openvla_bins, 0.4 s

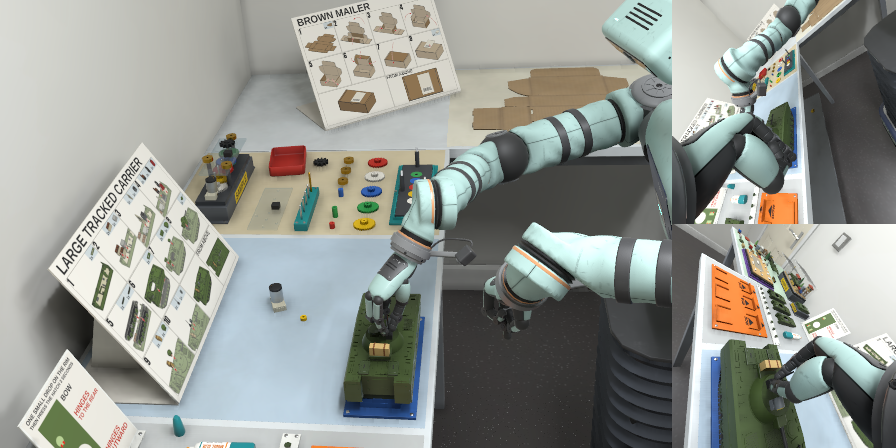R 80 158 1283, 4 87 49, -83 30 -46, 0, tips 13 32 104, 14 46 105, 5 37 58. L 225 145 1110, 9 85 52, 39 45 -81, 0, tips 17 -37 68, 15 -38 104, 5 -37 63. Base. Camera 919, -9 -85 -52

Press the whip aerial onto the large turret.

129 129 129 128 128 128 0 128 128 128 128 128 128 128 128 128 128 128 128 128 128 128 0 128 128 128 128 128 128 128 128 128 128 128 128
